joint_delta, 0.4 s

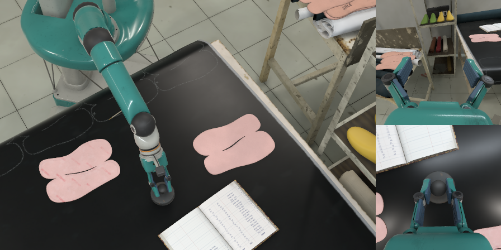R joints 49 34 62 158 -35 13, 468 -749 836, 33 -45 -83, -81 -59 0, 28. L joints 21 5 136 104 58 14, 489 184 990, 76 -65 -7, -65 -74 -17, 96. Torso joints 398. Camera 679 -1380 2357, -10 49 -86, 98 22 1

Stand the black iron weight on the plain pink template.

R489489522488512511472 L502501500499502500500
